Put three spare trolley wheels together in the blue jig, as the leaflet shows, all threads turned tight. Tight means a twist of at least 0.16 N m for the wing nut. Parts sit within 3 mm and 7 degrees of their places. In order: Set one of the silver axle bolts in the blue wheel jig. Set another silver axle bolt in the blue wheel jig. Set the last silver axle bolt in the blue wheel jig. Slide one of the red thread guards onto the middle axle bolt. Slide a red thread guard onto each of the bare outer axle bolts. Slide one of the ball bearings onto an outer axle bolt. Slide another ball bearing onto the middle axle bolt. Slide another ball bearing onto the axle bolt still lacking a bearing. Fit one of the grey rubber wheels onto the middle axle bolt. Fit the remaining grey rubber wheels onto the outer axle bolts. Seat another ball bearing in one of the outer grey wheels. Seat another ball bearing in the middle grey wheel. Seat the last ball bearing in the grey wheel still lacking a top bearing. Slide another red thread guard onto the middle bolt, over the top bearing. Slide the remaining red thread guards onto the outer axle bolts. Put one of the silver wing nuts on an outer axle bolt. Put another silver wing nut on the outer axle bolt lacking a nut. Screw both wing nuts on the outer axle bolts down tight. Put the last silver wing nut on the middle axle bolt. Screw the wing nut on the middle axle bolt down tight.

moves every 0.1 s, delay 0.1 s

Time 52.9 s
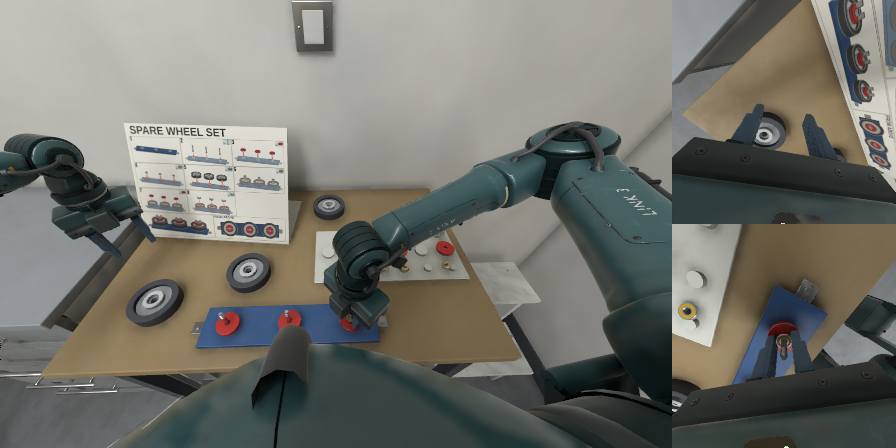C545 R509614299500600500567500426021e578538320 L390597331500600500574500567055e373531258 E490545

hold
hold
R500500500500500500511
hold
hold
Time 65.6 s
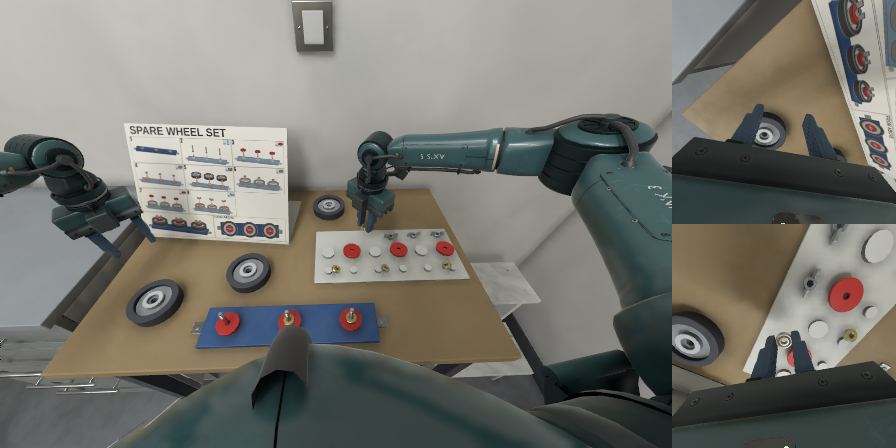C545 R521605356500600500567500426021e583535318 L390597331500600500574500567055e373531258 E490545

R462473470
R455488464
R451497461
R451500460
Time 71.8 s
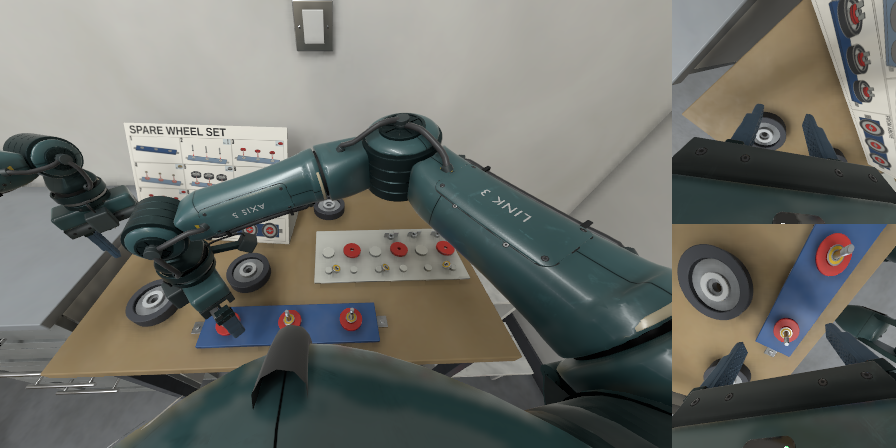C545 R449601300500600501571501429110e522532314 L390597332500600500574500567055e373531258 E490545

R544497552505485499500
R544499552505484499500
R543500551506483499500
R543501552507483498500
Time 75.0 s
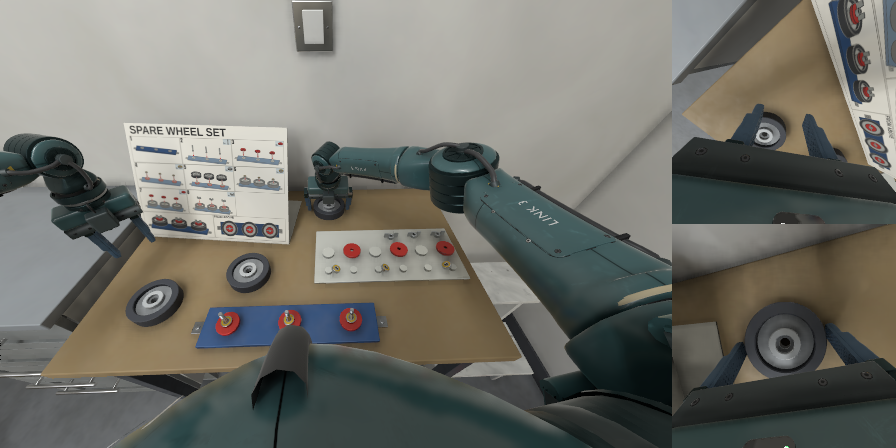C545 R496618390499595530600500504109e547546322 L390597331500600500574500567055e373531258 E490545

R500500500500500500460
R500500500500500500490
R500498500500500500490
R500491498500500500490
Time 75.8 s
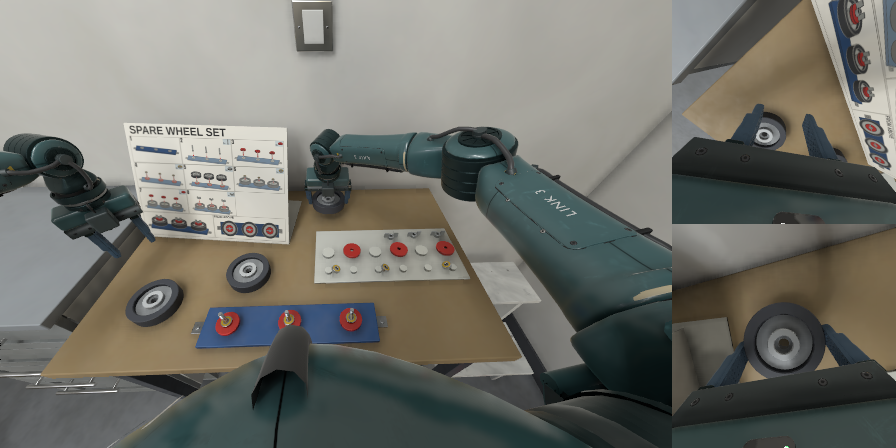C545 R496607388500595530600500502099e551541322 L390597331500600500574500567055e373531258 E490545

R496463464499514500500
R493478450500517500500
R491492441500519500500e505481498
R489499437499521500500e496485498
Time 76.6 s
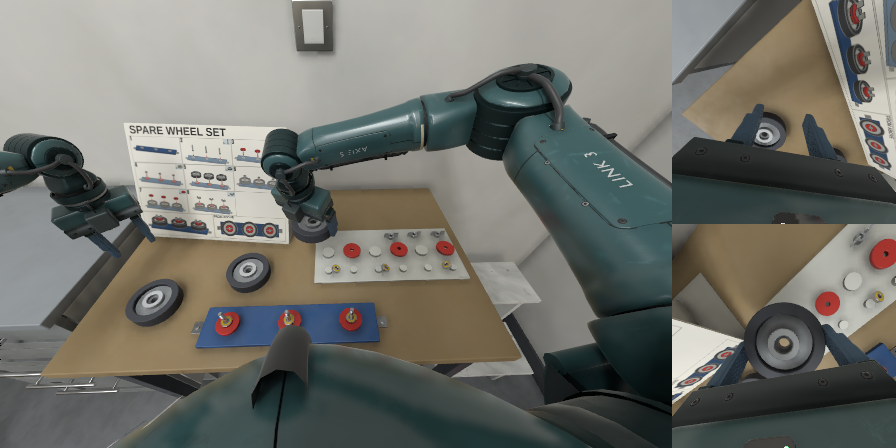C545 R487594343515595526586501449099e553523321 L390597331500600500574500567055e373531258 E490545

R480501440499519500500e468497495
R481504445499515500500
R484507454499511500500
R490511470499506500500
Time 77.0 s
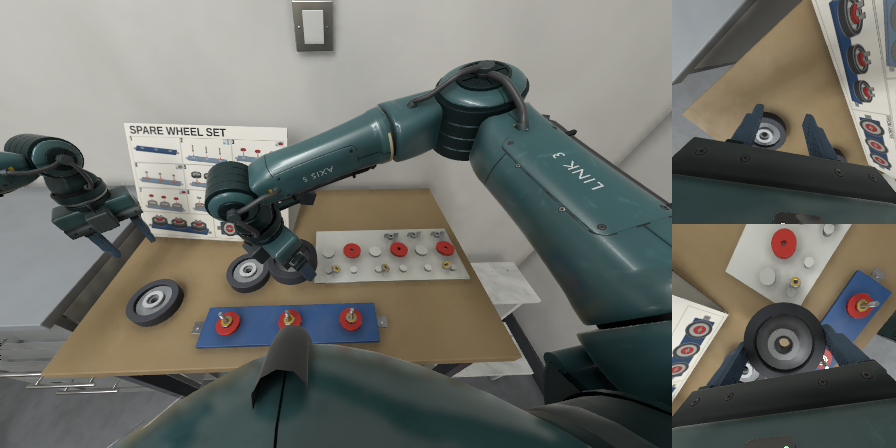C545 R479595318521595521570500429099e540522319 L390597331500600500574500567055e373531258 E490545

R495512485500503500500
R498508495
hold
hold
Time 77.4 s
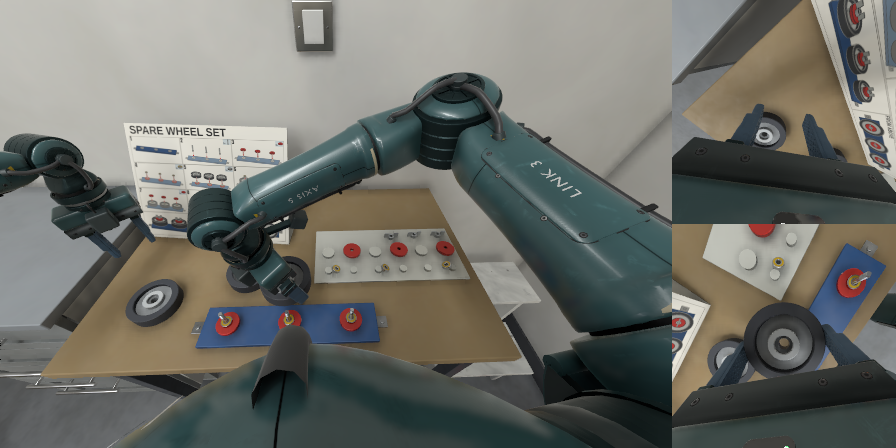C545 R477599312522595520567500426099e534525318 L390597331500600500574500567055e373531258 E490545

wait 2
R501500492
R502500483
R502500476
R503500473
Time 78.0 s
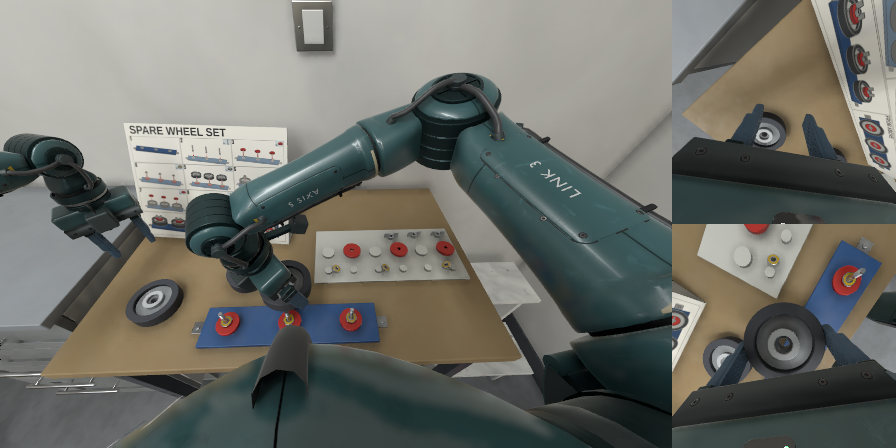C545 R477599309522596520567500426099e534525318 L390597331500600500574500567055e373531258 E490545

R503503477
R502508485
R501513492
R500516497
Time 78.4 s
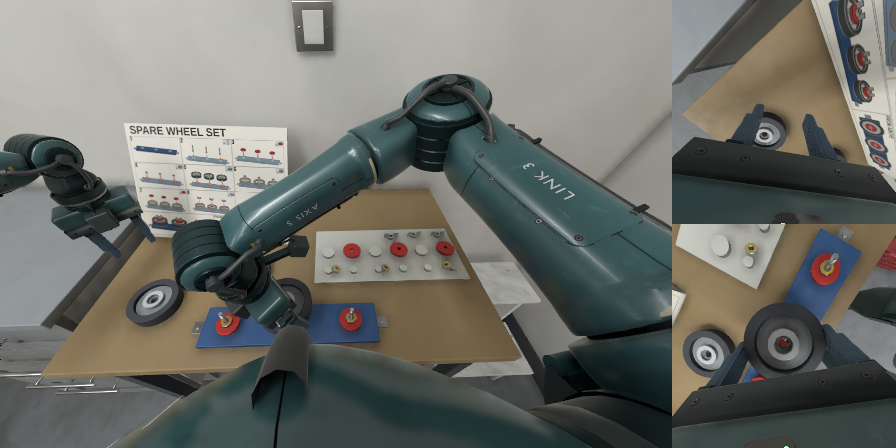C545 R478601299522595520567501426099e531525317 L390597331500600500574500567055e373531258 E490545

R499516500
R499515500
R500512500
R500510500
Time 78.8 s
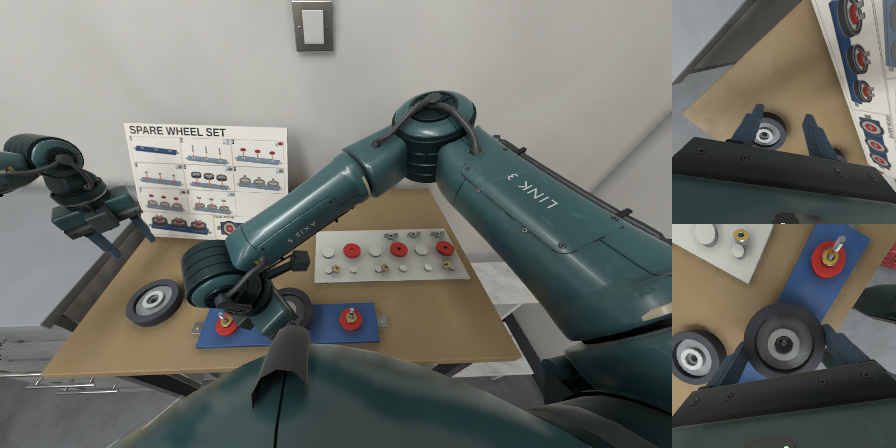C545 R478608298522595520567500426099e529529317 L390597331500600500574500567055e373531258 E490545

R500508500
R500505500
R500502500
hold
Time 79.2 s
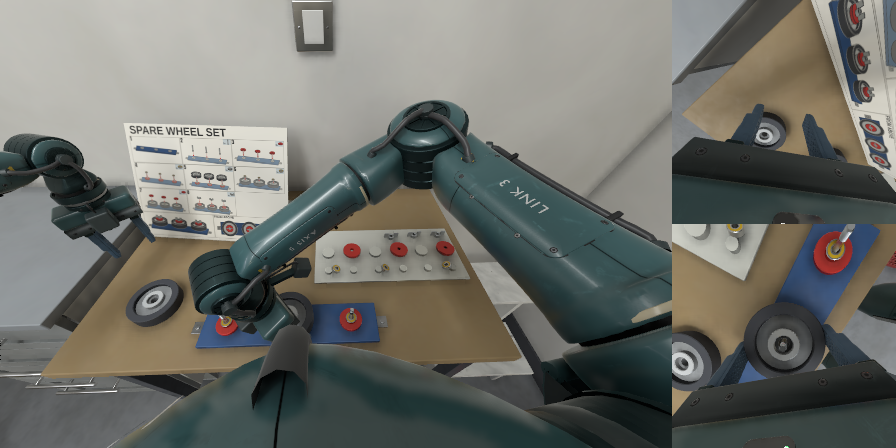C545 R478612299522595520567500426099e529532317 L390597331500600500574500567055e373531258 E490545

hold
R500501500500500500511 L501500498500500500540
L502500496500501500540
R500500500 L504500493500501500540
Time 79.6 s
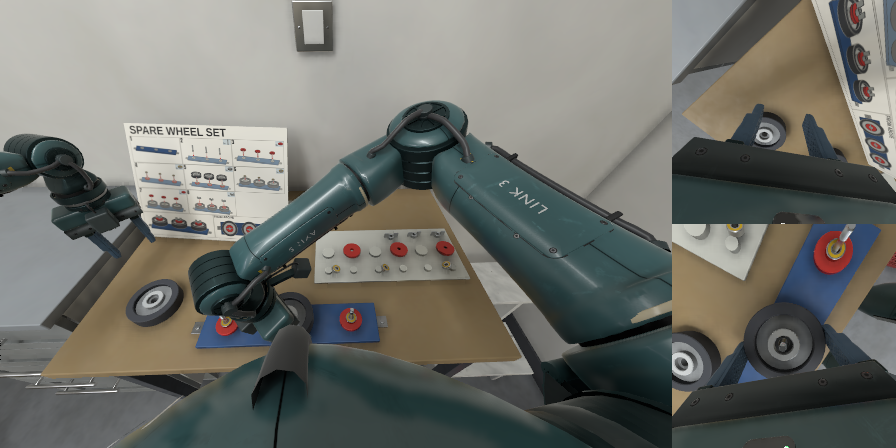C545 R478612299522595520567500426105e529532317 L390597331500600500574500567055e373531258 E490545

R500499500 L505500490500501500540
L506501488500502500537
R500497500 L508501485500503500500
R498491498 L509501482500504500500
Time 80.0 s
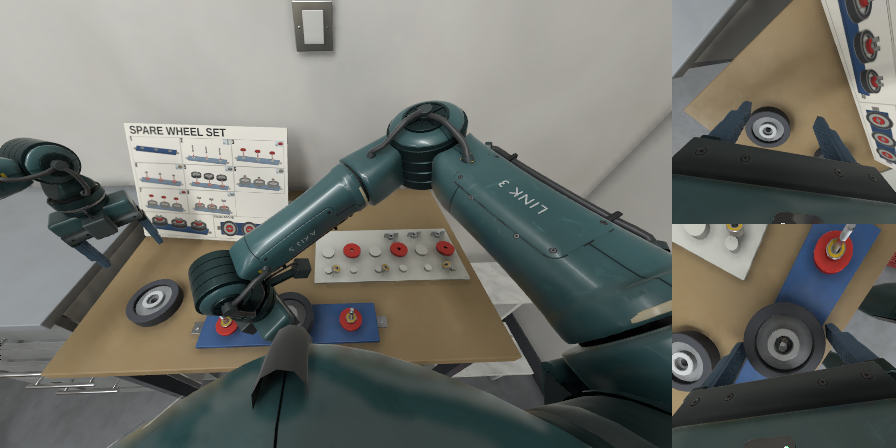C545 R478612299522595520567500426110e529532317 L392597327500600500576500565091e372532255 E490545

R496483497500499500500 L510501480500504500500
R492472499498496500500 L511502479500505500500
R486466507496490500500 L512503478499506500500
R474476525493479501500 L511505479499505500500
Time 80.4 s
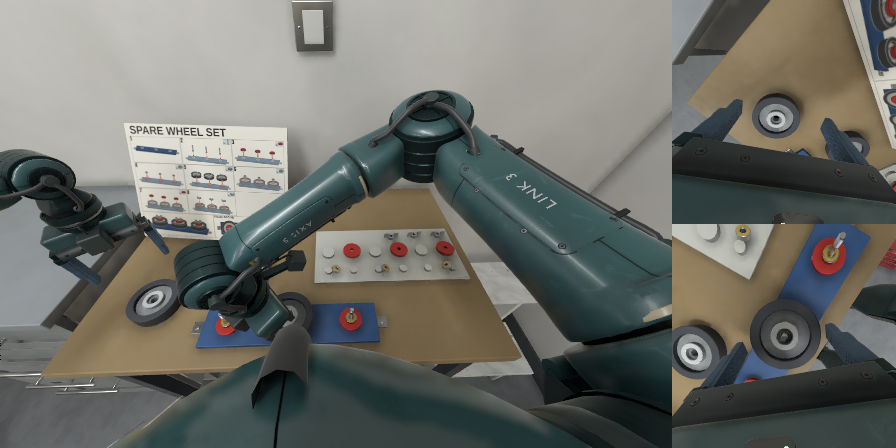C545 R476605298521596520569500428110e529528317 L396598318500600501580500560110e369533248 E490545

R464490540490469502500 L509507481500504500500
R460498546488464504500 L507509485500503500500
R460501545487463506500 L505509489500502500500
R463507542489467507500 L504510493500502500500
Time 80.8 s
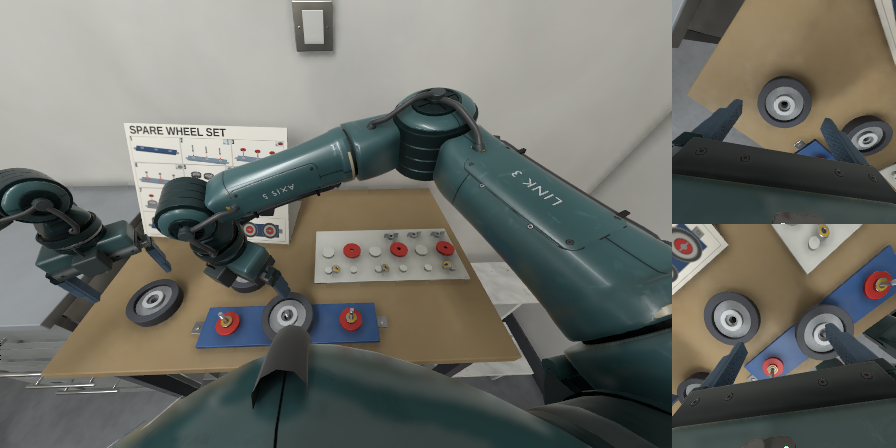C545 R462598313512599512592494462110e529529317 L401601310500600500584500555110e368534243 E490545

R467513537491474507500 L502510496
R478517524495483504500 L501508499e501497502
R490518511498492502500 L500506500e501496503
R497512503500497501500 Le500501501
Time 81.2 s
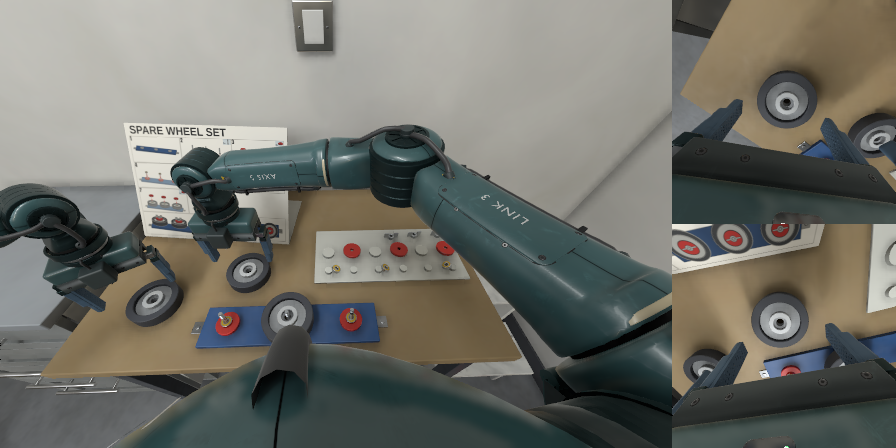C545 R449602328501600500600499501110e522538315 L402605308500600500585500553110e368534242 E490545

R499505501 L500501500
hold
hold
L500500500
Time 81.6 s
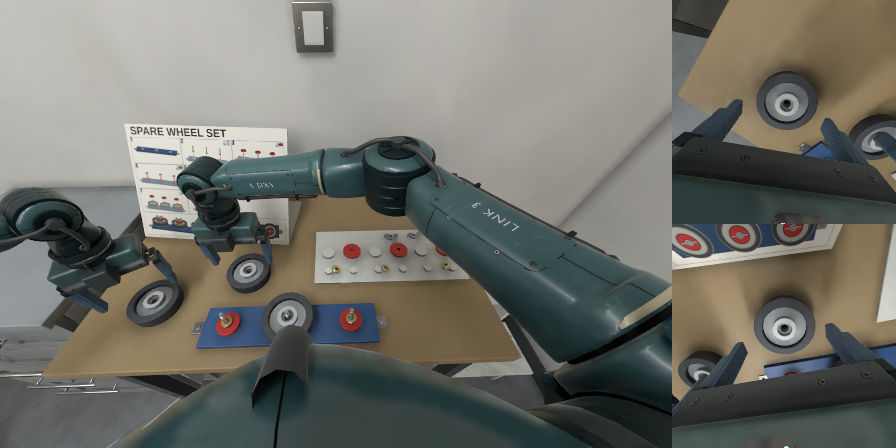C545 R448606329500600500600500504110e521540314 L402606308500600500585500553110e368535242 E490545

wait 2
R500504500 L501504500
R501508500 L501508501
R501514500 L501514502
R500519500 L502518502
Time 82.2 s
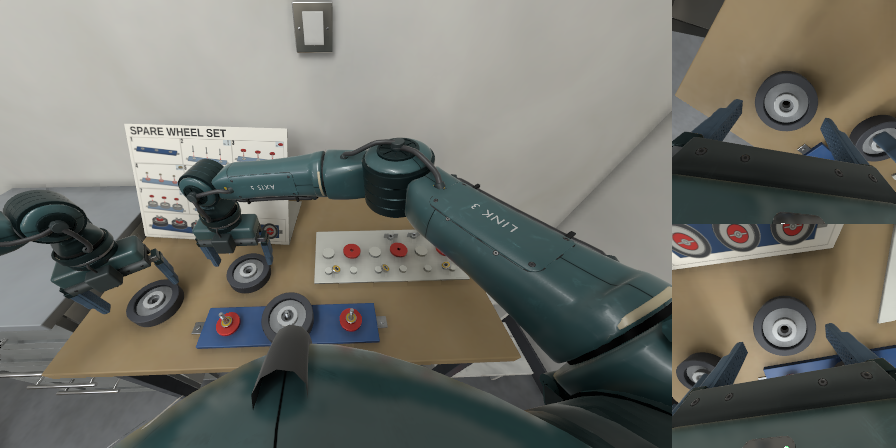C545 R448607329500600500600500504110e521541314 L402608308500600500585500553110e368536243 E490545

R500520499500500501500 L502520502
R500519499 L501520501
R500516500 L500516500
R500511500 L500511500
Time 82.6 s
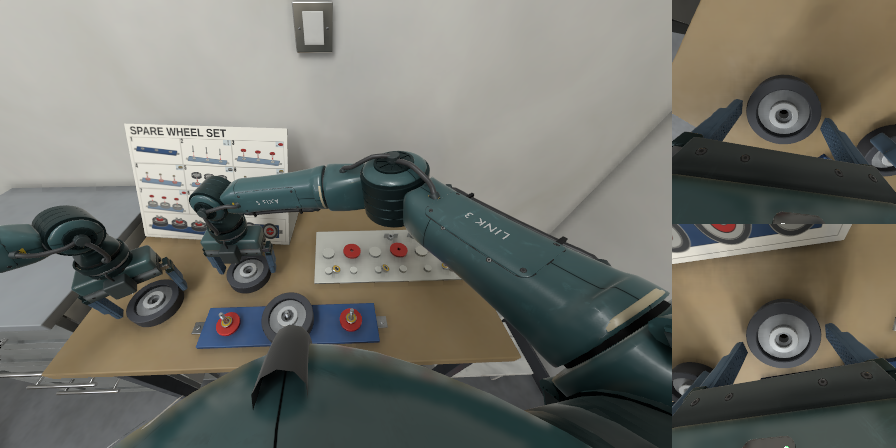C545 R449616329500600500600500504110e521546314 L403616309500600500585500553110e368538246 E490545

R500506500 L500506500
hold
hold
R500500500500500500460 L500500500500500500460
R500500500500500500460 L500500500500500500460
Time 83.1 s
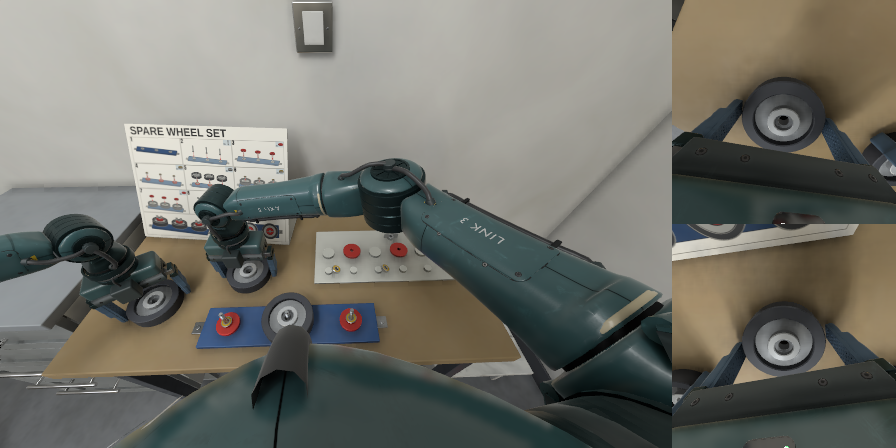C545 R449619329500600500600500504110e520548313 L403619309500600500585500553110e369539246 E490545

R500500500500500500460 L500500500500500500460
R500500500500500500460 L500500500500500500460
R500499500500500500490 L500499500500500500490
R500492500500500500490 L500496500500500500490
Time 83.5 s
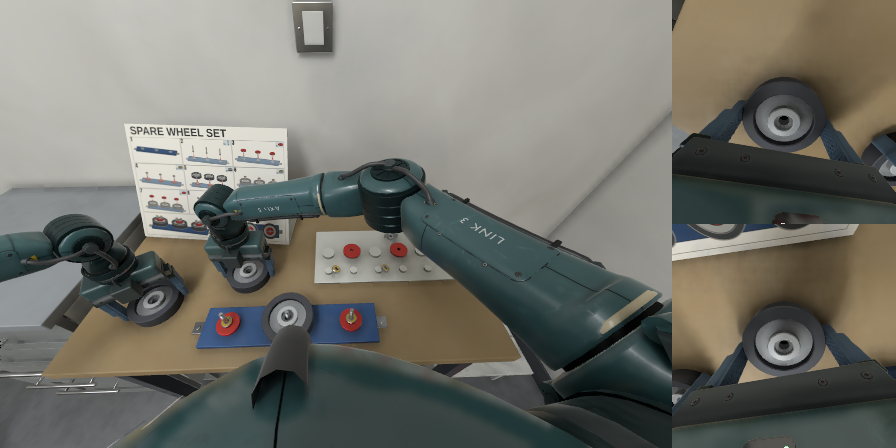C545 R449619329500600500600500504100e520548313 L403620309500600500585500553100e369539246 E490545

R500483500500500500490 L500492500500500500490
R501469500500502500500 L500486500
R503457499500504500500 L500481500
R517455495500506500500 L501475500
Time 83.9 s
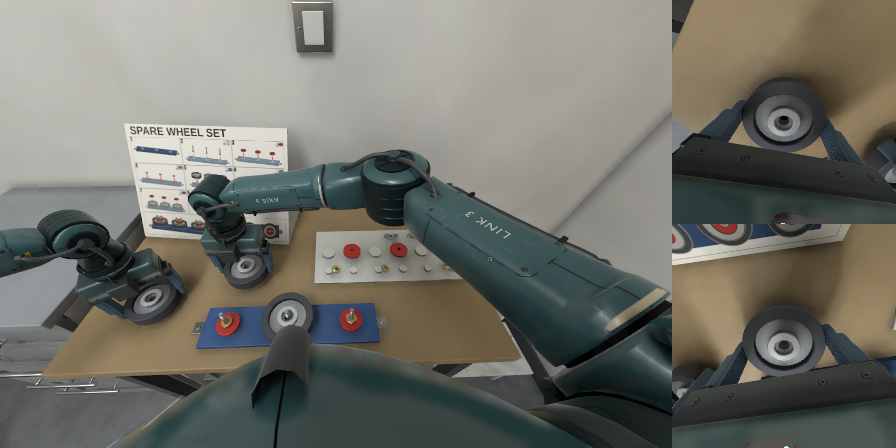C545 R449612328499600500600501503100e521543314 L403616309500600500585500553099e368538245 E490545

R535461488499508500500 L501471500
R550475484499510500500 L505468498e500488496
R559490482499511499500 L512467496
R562498480499512499500 L521472493
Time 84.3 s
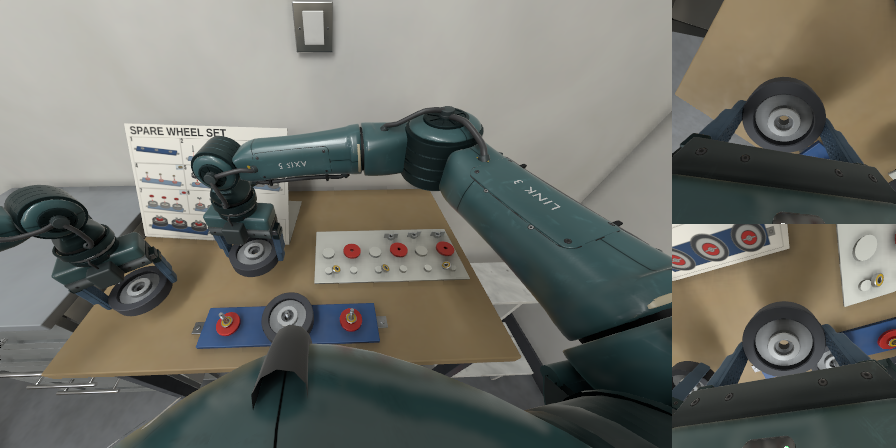C545 R462595324499600501600501491100e537533320 L403604309500600500585500553099e368534243 E490545

R562500480499513499500 L530482490
R562501479499513499500e559493499 L535490489
R562501480500513499500e559494494 L536496489
R561501480500512499500e558496489 L533501490
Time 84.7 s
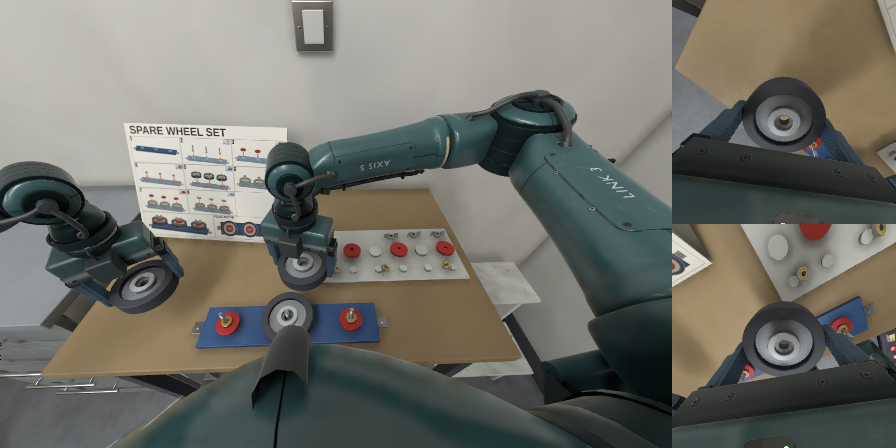C545 R489595315499600500596501472100e563530322 L415595304499600500585500553099e369531246 E490545

R561502480499511499500e559499484 L529504490
R556503481499509499500e555500480 L524506492
R549506484499507500500e547504478 L518508494
R534511488499504499500e532507484 L510508497
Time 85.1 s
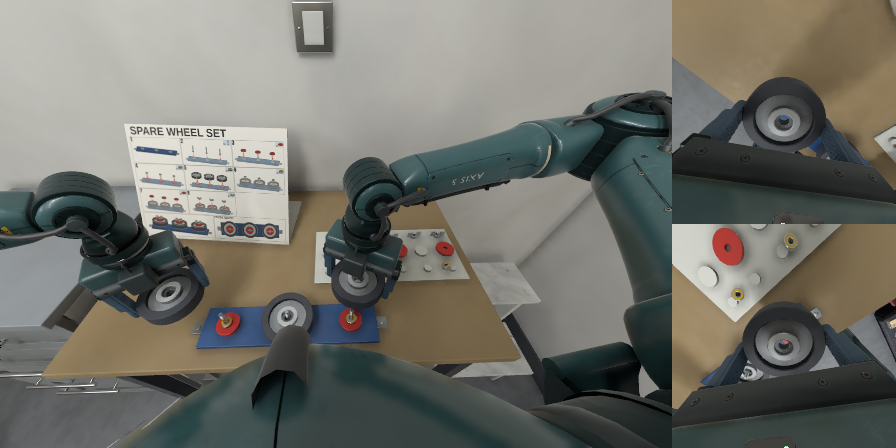C545 R514595307499600501590501457100e588529315 L428597300500600500585500553099e371530252 E490545

R518513494500502499500 L504507499
R507510497 L501506499
hold
hold
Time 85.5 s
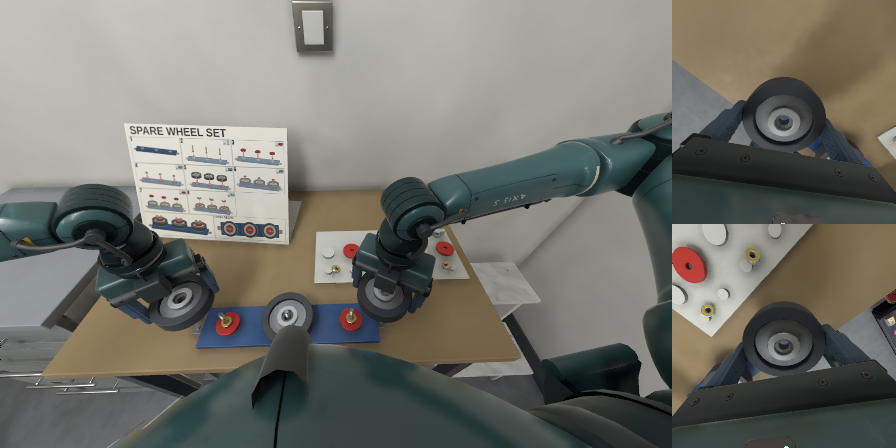C545 R524600304500600500588500453100e598532310 L431600299500600500585500553099e372531254 E490545

R500500500
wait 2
R493500498 L507500499
R486500496 L515500498
R479500493 L522500496
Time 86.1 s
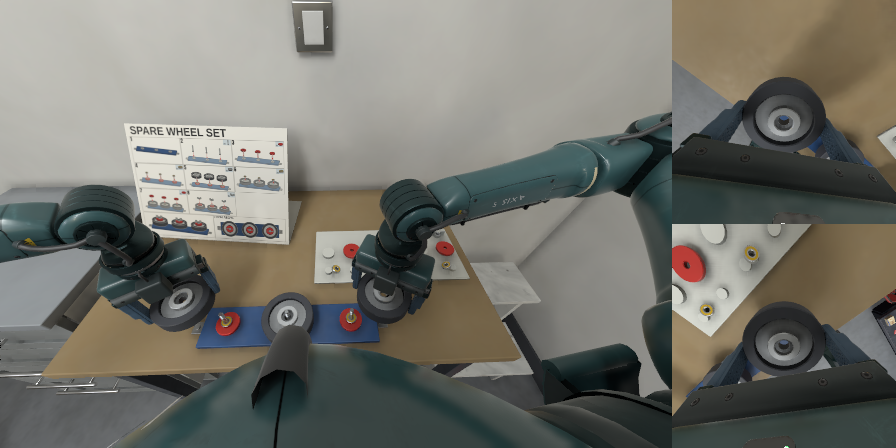C545 R523600303500600500588500453100e596532311 L432600299500600500585500553099e372531256 E490545

R474500491 L527500495
R475500492 L527500495
R479502493 L523502495
R487507496 L514507497
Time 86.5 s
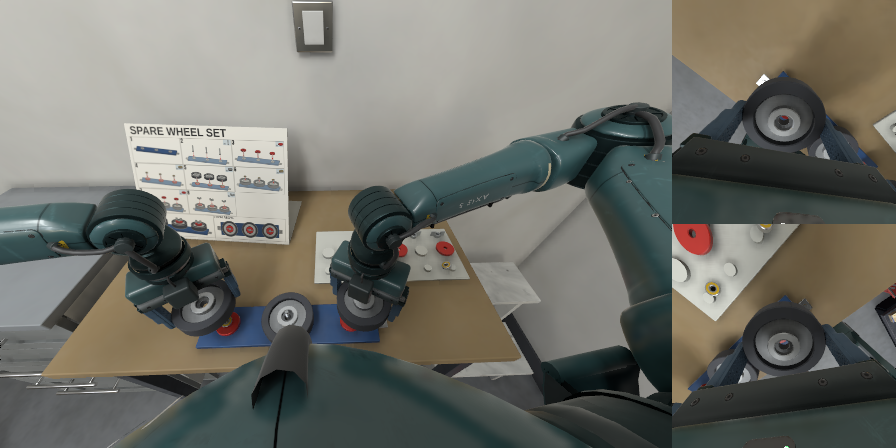C545 R513601300501600500588500453100e584532317 L443600297499600500585501553099e377530264 E490545

R493511498 L506512498
R498514499e495506501 L502515500
R500515500e498505501 L501515500e501504503
R500514500 L500514500
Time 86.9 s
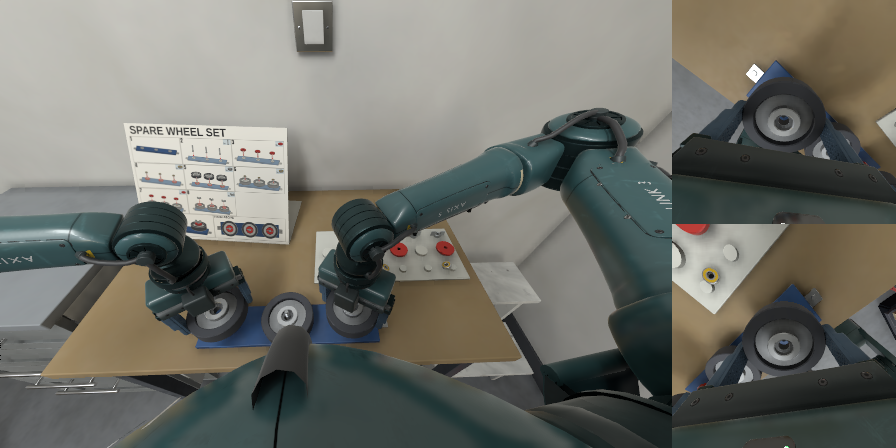C545 R509604299500600500588500453100e579534319 L447605296500600500585500553099e379532268 E490545

R500512499 L500513500
R500511500 L499511500
R500508500 L499508500
R500506500 L500506500
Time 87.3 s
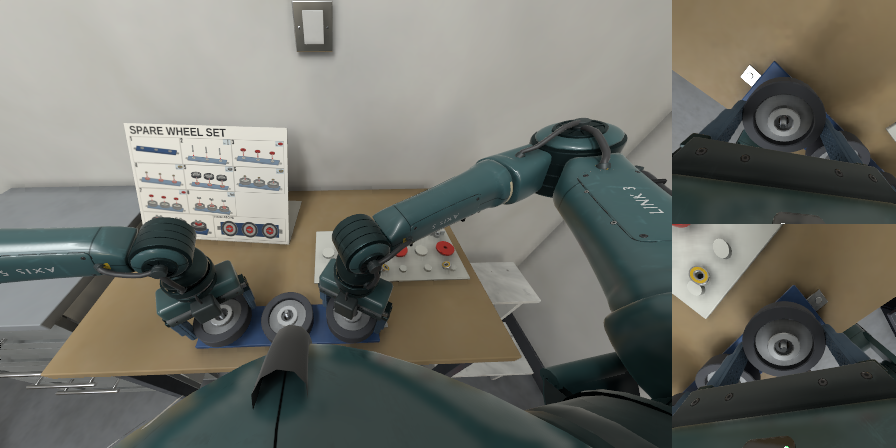C545 R509611299500600501588500453100e579538319 L447611296500600500585500553099e380534270 E490545

R500505500 L500505500
hold
L500505501
hold
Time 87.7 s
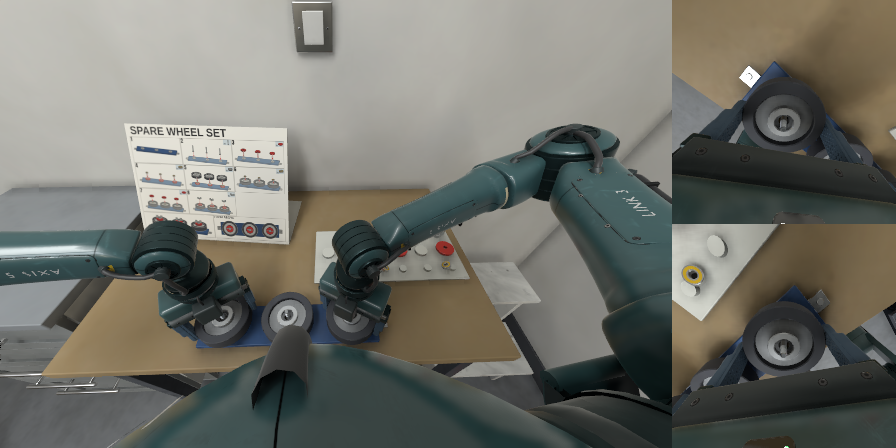C545 R509613299500600501588500453100e578539320 L447612296500600499585500553099e379535270 E490545

hold
L500497501
L500489500
L500481500
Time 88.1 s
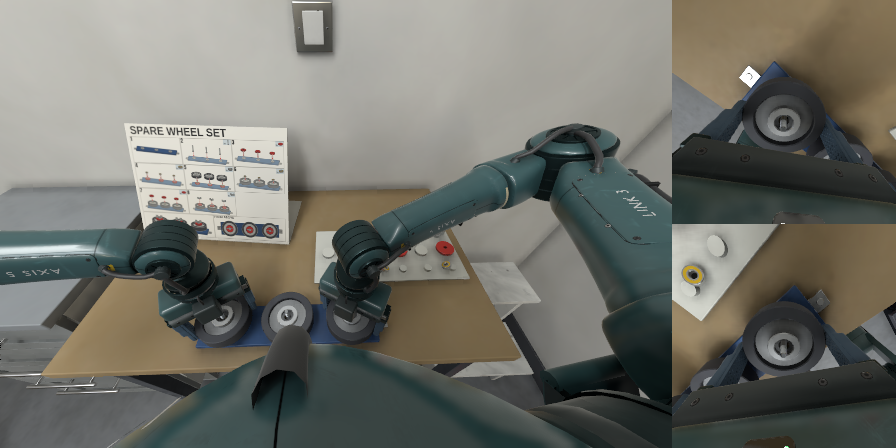C545 R509613299500600501589500453100e578539320 L447612296500600499585500553099e380535270 E490545

L499477500
L496479501
L491484502
L485491503
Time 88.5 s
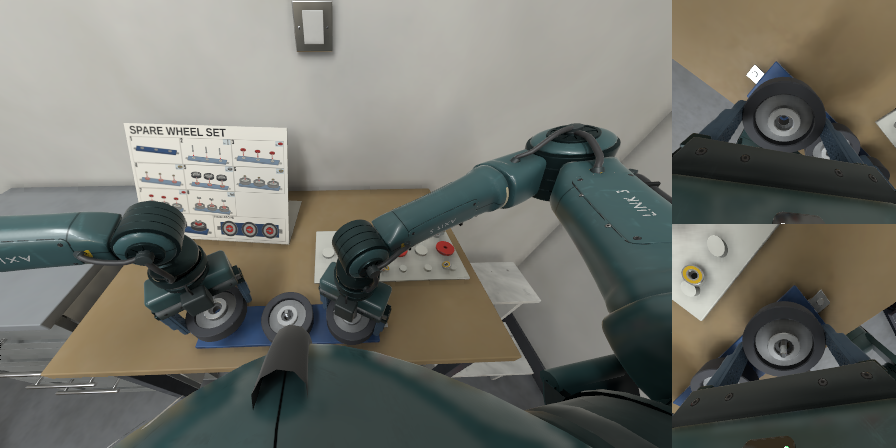C545 R509613299500600501589500453100e578539319 L446603296500600500585500553099e378531267 E490545

L480496504
L478498504
L478498505
L480498505
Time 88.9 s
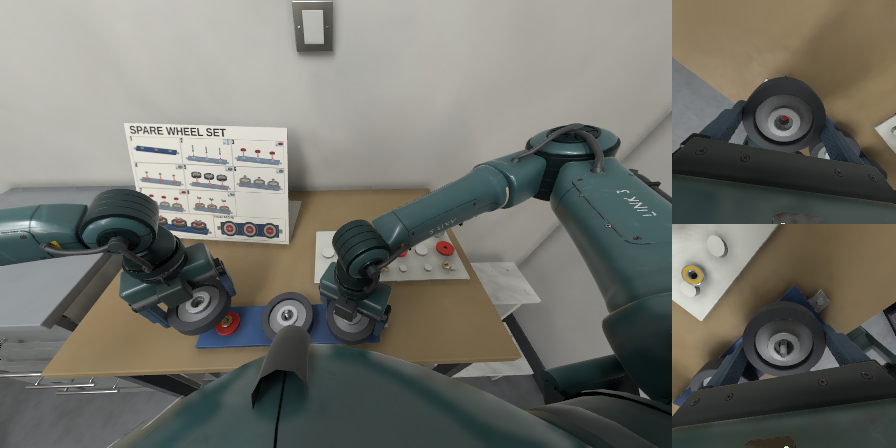C545 R509613299500600501588500453100e578539319 L438601298500600500585500553099e374531260 E490545

L484498503e495498488
L491499502e498497494
L497499501
hold
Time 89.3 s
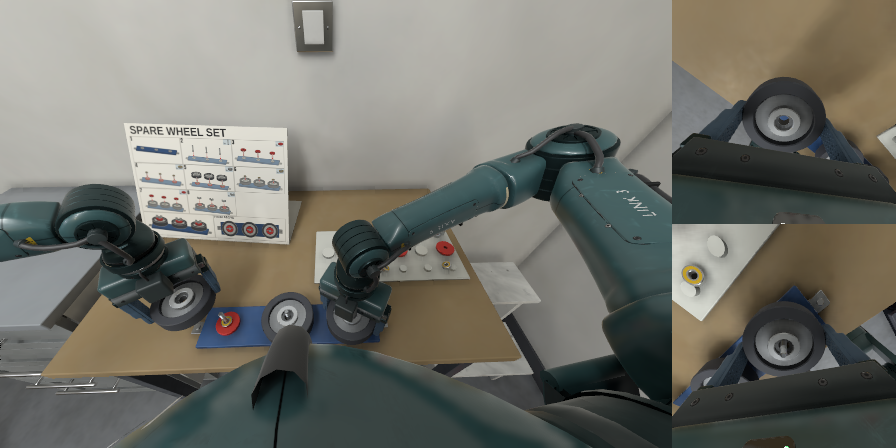C545 R509613299500600501588500453100e578539320 L431600300500600500585500553099e372531255 E490545

hold
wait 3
L507500499
L515500497
L523500495
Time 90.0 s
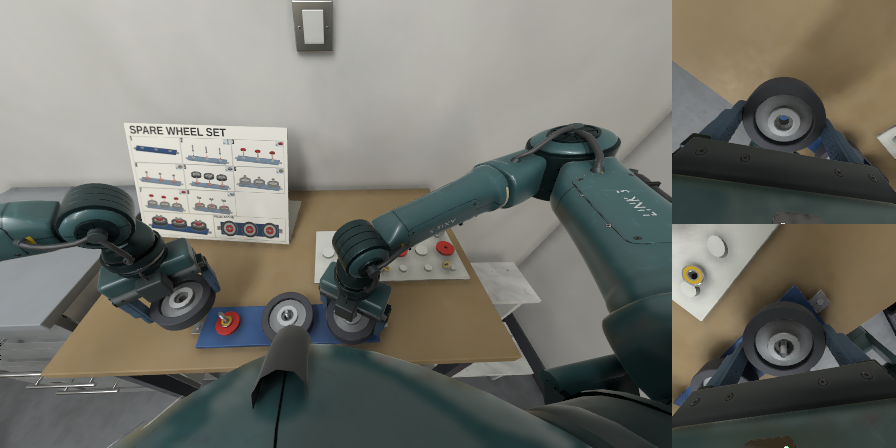C545 R509613299500600501588500453100e578539320 L432600299500600500585500553099e372531256 E490545

L527500495
L527501495
L523502495
L514507497
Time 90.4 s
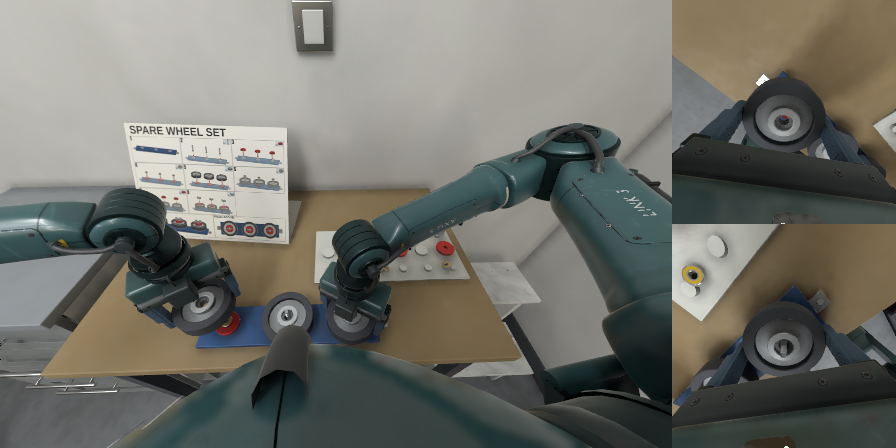C545 R509613299500600501589500453100e578539319 L443600297499600500585501553099e377530265 E490545

L506512499
L502515500
L500515500
L499514500e501503502
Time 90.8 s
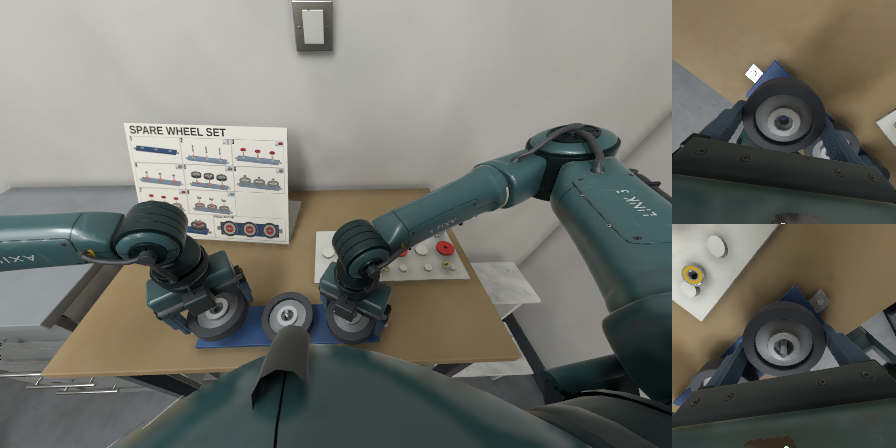C545 R509613299500600501589500453100e578539319 L447605296500600500585500553099e379532269 E490545

L500513500
L500510500
L500509500
L500507500
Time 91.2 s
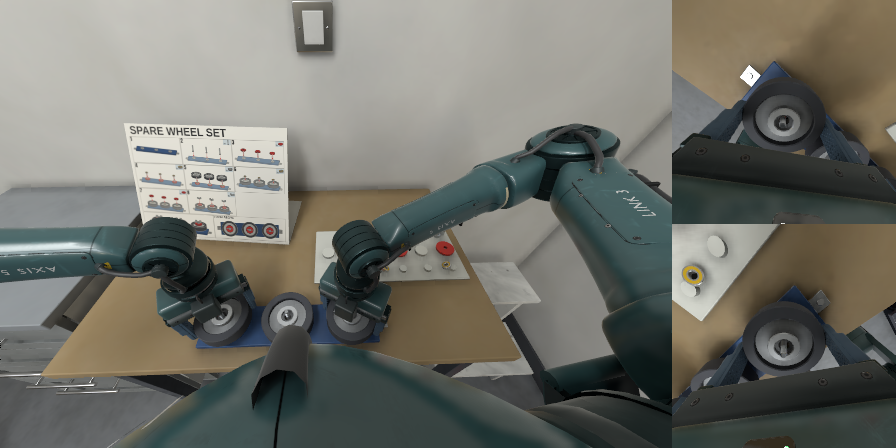C545 R509613299500600501588500453100e578539319 L447611296500600500585500553099e380534270 E490545

L500505500
hold
L500505500
hold
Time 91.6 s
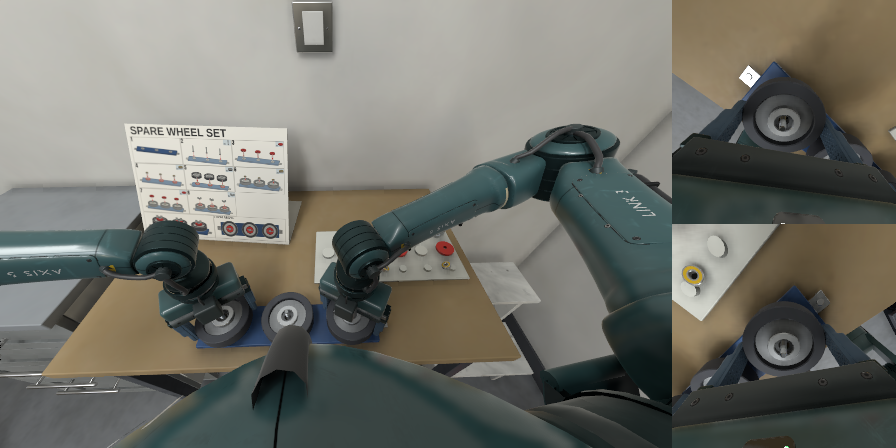C545 R509613299500600501588500453100e578539320 L447612296500600499585501553099e380535270 E490545

hold
L500497500
L500489500
L500481500
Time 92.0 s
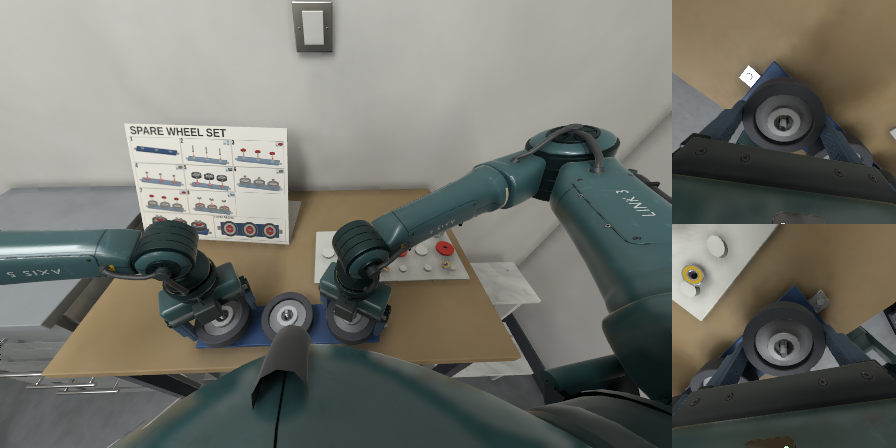C545 R509613299500600501589500453100e578539320 L447612296500600500585501553099e380535270 E490545

L500478500
L496480501
L491484502
L485490503
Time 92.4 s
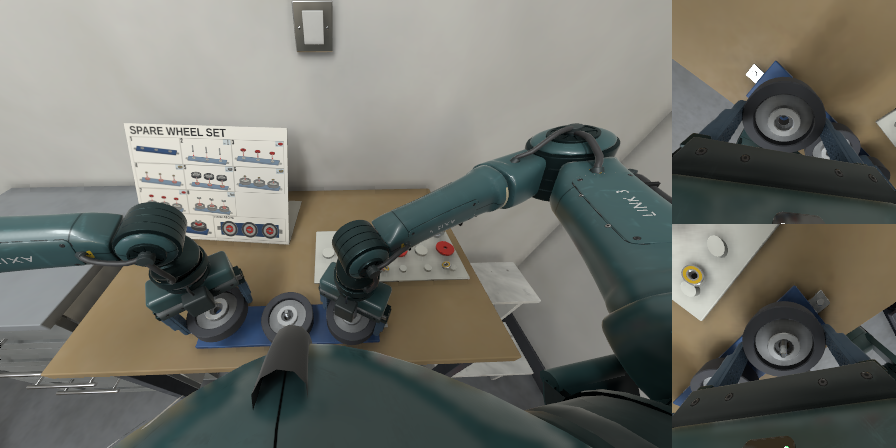C545 R509613299500600501589500453100e578539319 L446603296500600500585500553099e378531268 E490545

L480495505
L478498505
L478499504
L480498504
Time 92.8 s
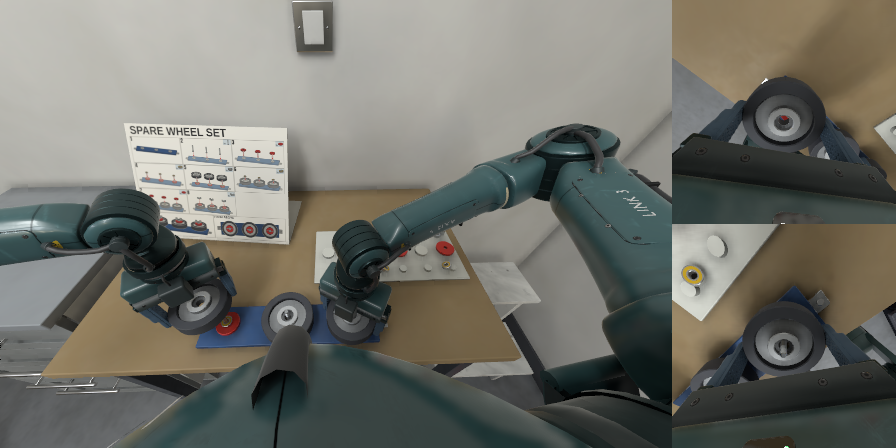C545 R509613299500600501588500453100e578539319 L438601298500600500585500553099e374531260 E490545

L484498504
L491499502
hold
L500500500
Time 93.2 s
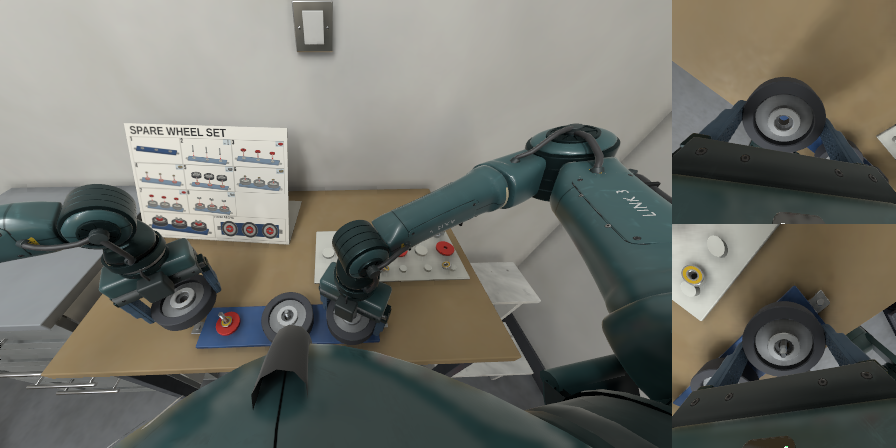C545 R509613299500600501588500453100e578539319 L432600300500600500585500553099e372532255 E490545

hold
hold
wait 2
L507499499e502495505
L515499497
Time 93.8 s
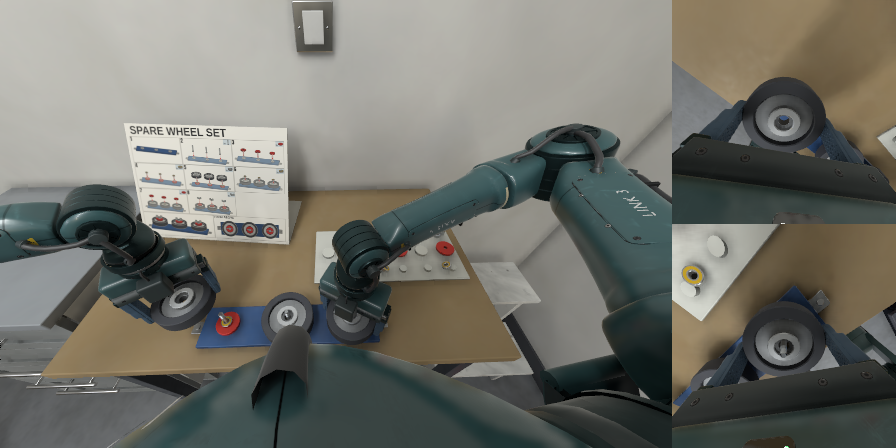C545 R509613299500600501589500453100e578539320 L432600299500600500585500553099e372532255 E490545

L522500496
L527501495
L526501494
L522502495
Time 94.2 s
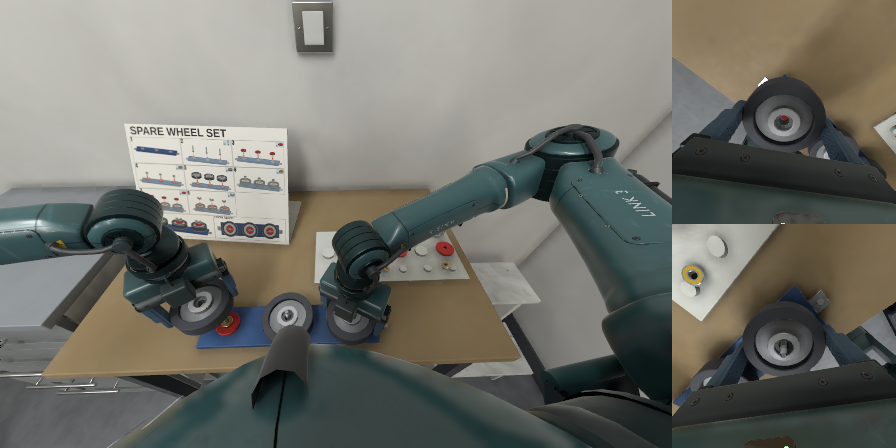C545 R509613299500600501588500453100e578539319 L442601297500600500585500553099e376530262 E490545

L514506497
L507511499
L502515500
L500516500
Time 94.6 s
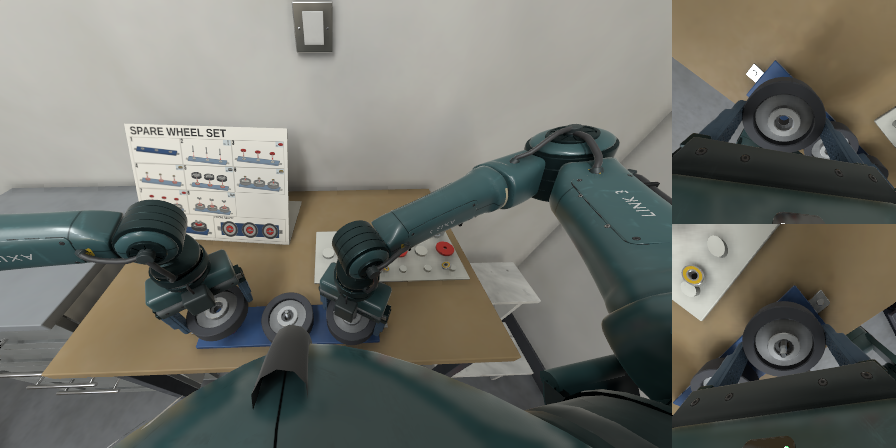C545 R509613299500600501589500453100e578539319 L447605296500600500585500553099e379532268 E490545

L500514500
L500513500e502502503
L500511500
L500508500
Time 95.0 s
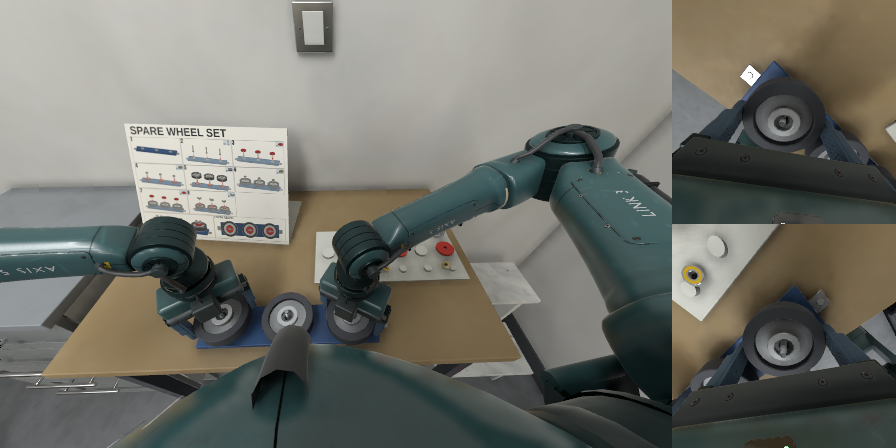C545 R509613299500600501588500453100e578539319 L447611296500600500585500553099e380534270 E490545

L500506500
L500505500
hold
L500505500
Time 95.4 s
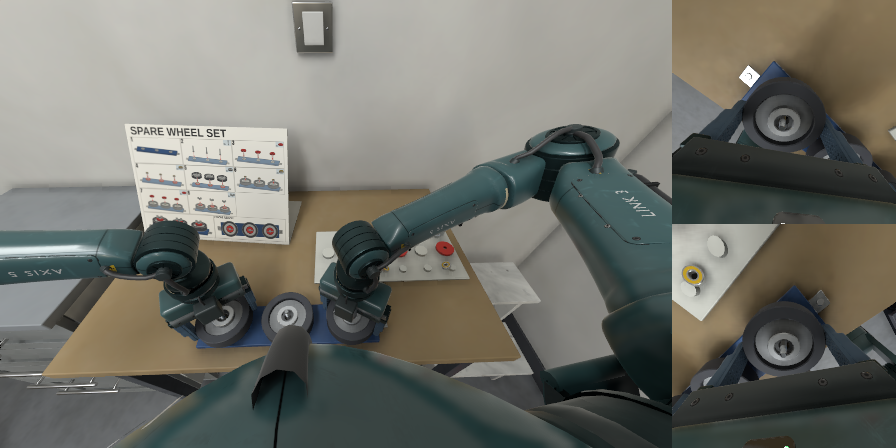C545 R509613299500600501588500453100e578539320 L447612296499600500585501553099e380535270 E490545

hold
hold
L500503501
L500500501
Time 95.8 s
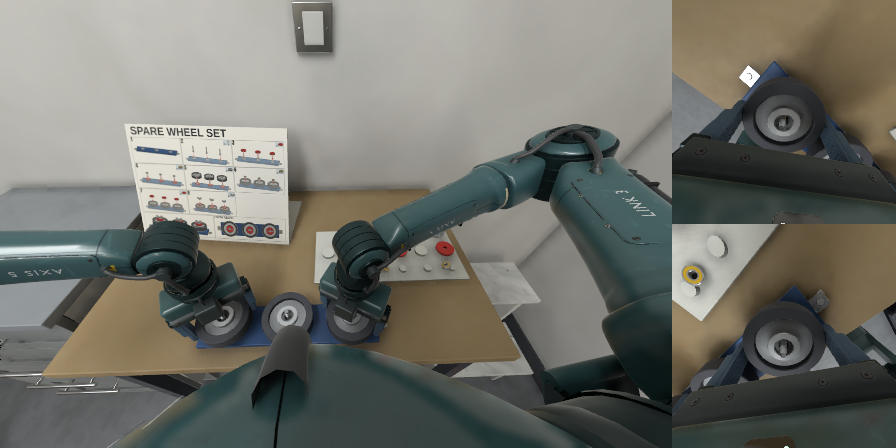C545 R509613299500600501588500453100e578539320 L447612296499600499585501553099e380535271 E490545

L500499500
L500498499
hold
L499499499
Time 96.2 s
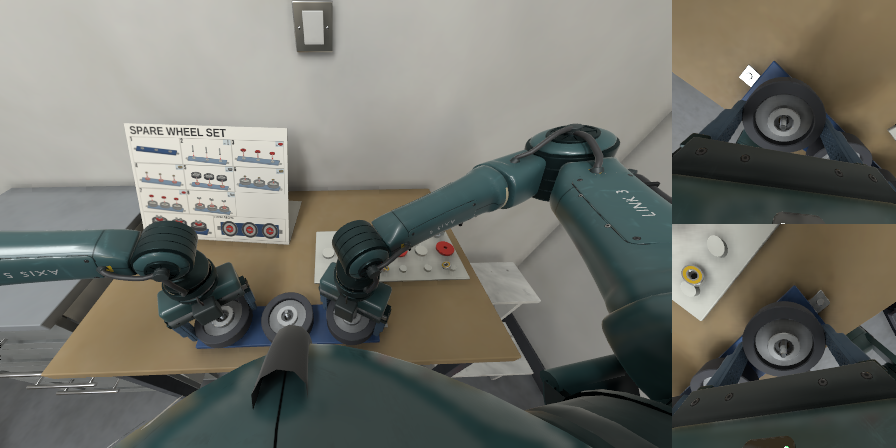C545 R509613299500600501589500453100e578539319 L447612296500600500585500553099e380535270 E490545

L499501499
L500502500
L500503500
L500503500
